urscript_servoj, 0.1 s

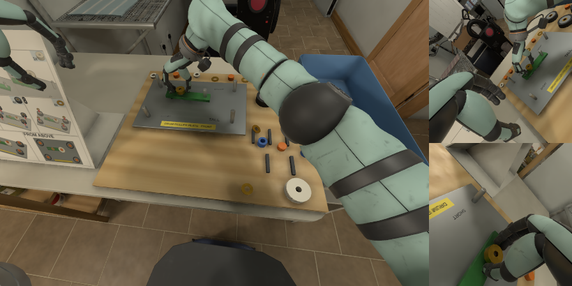R joints 106 1 -44 29 112 -86 -21, 604 178 60, 0 1 -100, 0 100 1, 32, tips 12 17 104, 18 62 106, 4 62 105. L joints 106 115 -51 131 134 -92 67, 418 298 243, 0 0 -100, -98 17 0, 42, tips 12 -12 104, 17 -66 105, 3 -67 105. Torso joints 126. Base. Head 7 42. Camera 223 13 393, 51 9 -85, 12 -99 -4
servoj([1.8510, 0.0223, -0.7595, 0.5111, 1.9487, -1.5084, -0.3732]) # right
rq_move(154) # right
set_thumb([0.012, 0.017, 0.104]) # right
set_index([0.018, 0.062, 0.106]) # right
set_middle([0.004, 0.062, 0.105]) # right
servoj([1.8482, 1.9993, -0.8913, 2.2809, 2.3334, -1.6096, 1.1617]) # left
rq_move(122) # left
set_thumb([0.012, -0.012, 0.104]) # left
set_index([0.017, -0.066, 0.105]) # left
set_middle([0.003, -0.067, 0.105]) # left
set_torso([0.126])
set_base([0.000, 0.000, 0.0000])
set_head([0.1272, 0.7303])

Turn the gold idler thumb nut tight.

servoj([1.8512, 0.0228, -0.7618, 0.5138, 1.9462, -1.5066, -0.3694]) # right
rq_move(185) # right
set_thumb([0.013, 0.022, 0.104]) # right
set_index([0.018, 0.056, 0.106]) # right
set_middle([0.004, 0.056, 0.105]) # right
servoj([1.8482, 2.0007, -0.8918, 2.2807, 2.3337, -1.6083, 1.1597]) # left
rq_move(121) # left
